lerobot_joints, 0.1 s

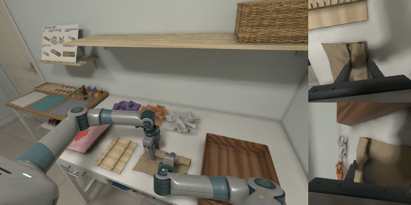R joints 65 28 -99 130 2 -97 9, 598 -59 829, 85 8 -53, -53 1 -85, 24. L joints 82 23 -91 98 83 -82 -16, 598 43 819, 0 -9 -100, 100 -1 0, 55. Torso joints 642. Base. Camera 101 -190 1533, 77 33 -54, 36 -93 -7
{"right_j1.pos": 65.4, "right_j2.pos": 28.0, "right_j3.pos": -98.5, "right_j4.pos": 129.6, "right_j5.pos": 2.4, "right_j6.pos": -96.6, "right_j7.pos": 8.5, "right_grip.pos": 19, "left_j1.pos": 82.3, "left_j2.pos": 23.5, "left_j3.pos": -91.1, "left_j4.pos": 97.9, "left_j5.pos": 83.4, "left_j6.pos": -82.0, "left_j7.pos": -16.1, "left_grip.pos": 43, "t1.pos": 642.1, "forward.pos": 0.0, "left.pos": 0.0, "turn_left.pos": 0.0}

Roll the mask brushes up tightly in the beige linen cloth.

{"right_j1.pos": 65.4, "right_j2.pos": 28.1, "right_j3.pos": -98.5, "right_j4.pos": 129.6, "right_j5.pos": 2.4, "right_j6.pos": -96.5, "right_j7.pos": 8.6, "right_grip.pos": 16, "left_j1.pos": 82.3, "left_j2.pos": 23.5, "left_j3.pos": -91.1, "left_j4.pos": 97.8, "left_j5.pos": 83.4, "left_j6.pos": -82.0, "left_j7.pos": -16.1, "left_grip.pos": 40, "t1.pos": 642.2, "forward.pos": 0.0, "left.pos": 0.0, "turn_left.pos": 0.0}
